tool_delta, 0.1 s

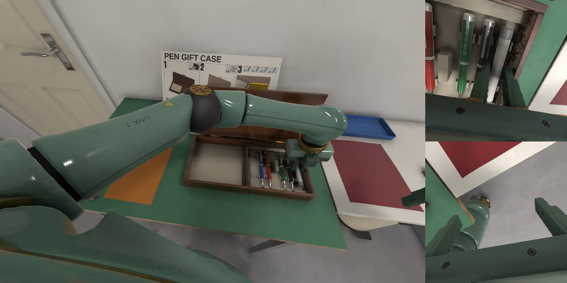R 488 354 86, 0 100 0, 92 0 -39, 110. L 283 467 257, 13 99 -1, 98 -13 -11, 19. Base. Head 23 52. Camera 507, 0 79 62, 100 0 0

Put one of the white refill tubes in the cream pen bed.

L499501498500500500510 B500500500
